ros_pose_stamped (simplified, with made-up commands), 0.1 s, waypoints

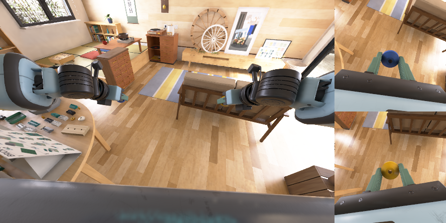R 492 -227 363, 66 10 -74, 14 -99 0, 42. L 495 230 362, 66 -9 -74, -13 -99 0, 42. Base. Head 3 45. Camera 113 3 671, 70 4 -71, 5 -100 0
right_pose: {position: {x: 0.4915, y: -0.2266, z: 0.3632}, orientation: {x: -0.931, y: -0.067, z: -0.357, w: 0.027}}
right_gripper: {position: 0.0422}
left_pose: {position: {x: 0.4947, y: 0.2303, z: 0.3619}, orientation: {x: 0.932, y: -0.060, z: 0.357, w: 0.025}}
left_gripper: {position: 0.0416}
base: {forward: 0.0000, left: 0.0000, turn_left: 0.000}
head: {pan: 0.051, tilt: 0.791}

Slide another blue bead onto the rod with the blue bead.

right_pose: {position: {x: 0.4910, y: -0.2260, z: 0.3636}, orientation: {x: -0.931, y: -0.065, z: -0.358, w: 0.028}}
right_gripper: {position: 0.0322}
left_pose: {position: {x: 0.4950, y: 0.2319, z: 0.3627}, orientation: {x: 0.932, y: -0.056, z: 0.356, w: 0.027}}
left_gripper: {position: 0.0316}
base: {forward: 0.0915, left: -0.0183, turn_left: 0.114}
head: {pan: 0.052, tilt: 0.788}
